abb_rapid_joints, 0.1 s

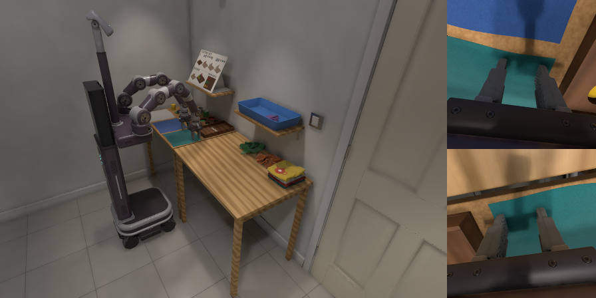R joints -13 55 12 84 4 28 -80, 502 -75 18, 0 4 -100, -100 1 0, 43. L joints -8 49 25 76 4 30 -86, 505 119 17, 0 -3 -100, 100 0 0, 42. Torso joints 679. Base. Camera -309 -1673 951, 48 72 -50, 83 -55 2
T_ROB_R: MoveAbsJ [-13.5,55.2,12.2,83.7,4.5,28.4,-80.2], vmax, fine, tool0;
T_ROB_R: g_MoveTo 42.9;
T_ROB_L: MoveAbsJ [-8.1,48.9,24.6,76.4,3.9,30.0,-85.5], vmax, fine, tool0;
T_ROB_L: g_MoveTo 42.0;
Set_torso [678.9];
Set_base [0.0,0.0,0.0];

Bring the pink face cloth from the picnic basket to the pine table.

T_ROB_R: MoveAbsJ [-13.8,54.2,12.8,85.1,4.4,27.3,-79.9], vmax, fine, tool0;
T_ROB_R: g_MoveTo 58.2;
T_ROB_L: MoveAbsJ [-8.1,48.2,25.1,77.3,4.0,29.3,-85.8], vmax, fine, tool0;
T_ROB_L: g_MoveTo 58.3;
